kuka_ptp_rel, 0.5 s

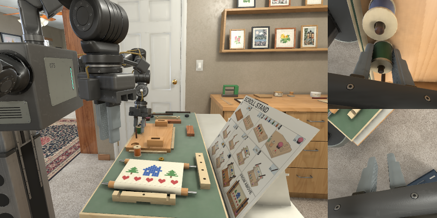R joints 147 54 -134 125 -79 28 -81, 400 -399 264, -1 0 -100, 79 -61 0, 18. L joints 103 33 -121 124 -51 2 64, 407 170 58, -9 -23 -97, 92 -39 1, 29. Torso joints 713. Base. Camera 490 -741 399, 5 97 -24, 100 -6 -1

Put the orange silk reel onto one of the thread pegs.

R: PTP_REL {A1 0.04, A2 0.05, A3 -0.01, A4 0.06, A5 -0.02, A6 -0.01, A7 0.01}
L: PTP_REL {A1 1.19, A2 0.35, A3 0.54, A4 0.78, A5 -0.56, A6 0.97, A7 0.74}
L: GRIP(42.3)
